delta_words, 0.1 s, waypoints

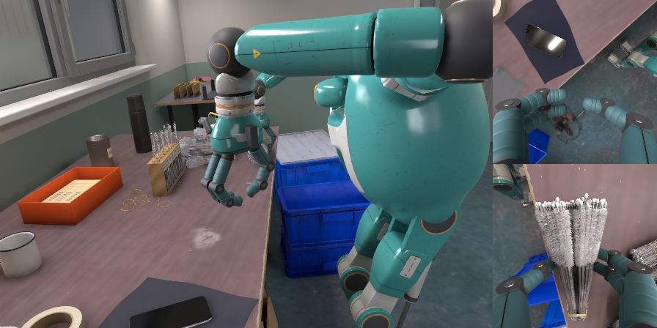R 17 473 1435, 0 100 0, -98 0 19, 54, tips 0 -36 145, 12 36 146, -12 34 146. L -29 274 569, -1 100 1, 78 1 63, 20, tips 0 19 130, 12 -18 131, -12 -18 131. Base. Camera 1273, -3 35 94, 100 8 0

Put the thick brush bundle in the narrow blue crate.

R right 3 up 17 away 1 tipaway 0 close 15t500522495i500484497m500480496 L right 1 close 1t500501500i500500499m500500500 B500500500
